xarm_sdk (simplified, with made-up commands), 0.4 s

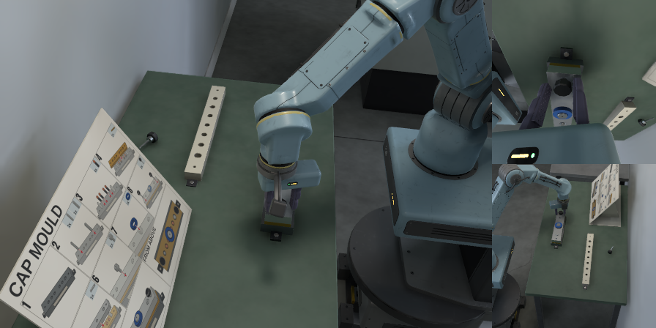R 465 342 69, 0 0 -100, 95 32 0, 36. Camera 470 983 724, 6 -75 -66, -99 -12 5
arm.set_servo_cartesian([465.2, 341.6, 68.7, 179.8, 0.0, 108.5])
arm.set_gripper_position(428)

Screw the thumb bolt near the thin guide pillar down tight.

arm.set_servo_cartesian([453.8, 351.6, 68.5, 179.7, 0.0, 164.1])
